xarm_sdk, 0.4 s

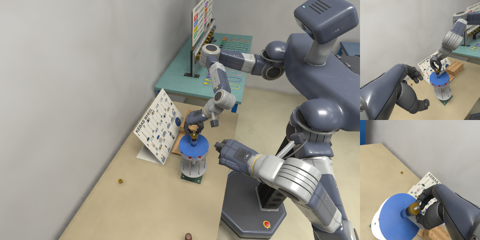R 453 49 1067, 2 0 -100, 99 -13 2, 15, tips 7 31 123, 24 64 125, 6 58 123, -10 43 56, -22 42 51. L 333 291 1237, 0 -42 -91, -79 55 -25, 50, tips 14 -14 124, 24 -79 126, 6 -80 125, -10 -40 66, -21 -39 60. Base. Camera 460 647 1753, 6 -71 -71, -100 -5 -4
right.set_servo_cartesian([453.3, 48.6, 1066.6, 178.8, 0.0, 82.3])
right.set_gripper_position(129)
right.move_thumb(7.4, 31.4, 122.8)
right.move_index(23.5, 64.2, 125.1)
right.move_middle(5.8, 57.6, 123.5)
right.move_ring(-10.2, 43.2, 56.1)
right.move_little(-21.9, 41.9, 50.8)
left.set_servo_cartesian([332.7, 291.2, 1236.9, -164.4, -19.3, -130.2])
left.set_gripper_position(446)
left.move_thumb(14.4, -14.2, 124.3)
left.move_index(23.8, -79.5, 125.5)
left.move_middle(6.0, -79.5, 125.1)
left.move_ring(-10.0, -40.3, 65.9)
left.move_little(-21.4, -38.8, 59.7)
base.move(0.0, 0.0, 0.0)

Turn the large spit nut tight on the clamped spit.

right.set_servo_cartesian([453.0, 51.1, 1066.2, 179.1, 0.0, 82.2])
right.set_gripper_position(331)
right.move_thumb(14.8, 19.5, 124.2)
right.move_index(23.7, 74.0, 125.4)
right.move_middle(5.9, 73.5, 125.2)
right.move_ring(-10.1, 41.5, 62.2)
right.move_little(-21.1, 38.9, 58.5)
left.set_servo_cartesian([333.0, 292.0, 1236.6, -164.4, -19.3, -130.1])
left.set_gripper_position(444)
left.move_thumb(14.5, -14.2, 124.3)
left.move_index(23.5, -79.9, 125.5)
left.move_ring(-10.1, -40.4, 66.0)
left.move_little(-20.8, -39.1, 59.0)
base.move(0.0, -0.2, 0.0)
